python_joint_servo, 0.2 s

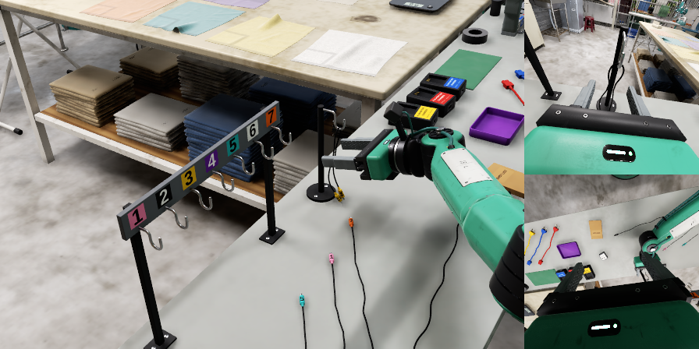R joints 126 31 -96 63 -67 115 -144, 642 -262 1177, 0 0 -100, 0 100 0, 110. L joints 96 -9 -111 49 30 -53 -86, 889 -119 911, 96 0 -28, 0 -100 0, 60. Torso joints 455. Camera 416 724 1529, 51 -65 -57, -81 -58 -6
right.servo_j([2.205, 0.537, -1.671, 1.095, -1.173, 2.013, -2.521])
right.gripper.move(0.110)
left.servo_j([1.671, -0.159, -1.941, 0.854, 0.519, -0.927, -1.502])
left.gripper.move(0.060)
torso.move(0.455)

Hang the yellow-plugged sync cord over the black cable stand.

left.servo_j([1.681, -0.138, -1.939, 0.915, 0.507, -0.960, -1.481])
